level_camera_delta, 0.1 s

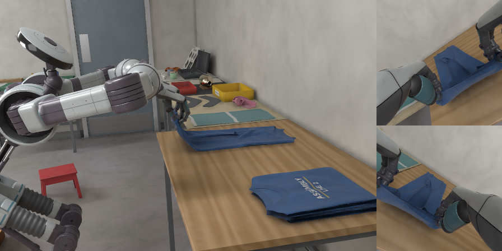R -71 454 1639, 8 100 2, 98 -9 15, 0, tips 21 53 151, 32 69 156, 6 70 152. L -105 455 1841, 8 100 0, -99 8 -14, 0, tips 20 -57 151, 29 -71 154, 7 -68 154. Base. Camera 608, -1 28 96, 100 5 0

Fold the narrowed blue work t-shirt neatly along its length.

R519478502500501504500t505529486i497473487m501495498 L519478502499500504501t506470485i500521491m500510495 B500500500
